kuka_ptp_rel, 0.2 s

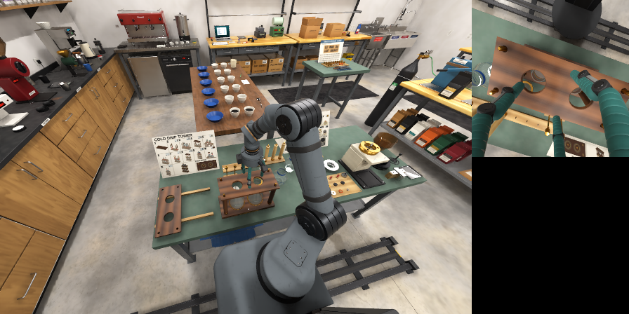R joints 57 -75 31 110 -17 50 -54, 471 -42 274, -3 -6 -100, -88 48 0, 98. Torso joints 879. Base. Camera 18 150 953, 66 -16 -73, -23 -97 0

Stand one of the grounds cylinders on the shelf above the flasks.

PTP_REL {A1 -1.61, A2 3.15, A3 2.06, A4 -3.45, A5 -1.72, A6 2.62, A7 6.41}
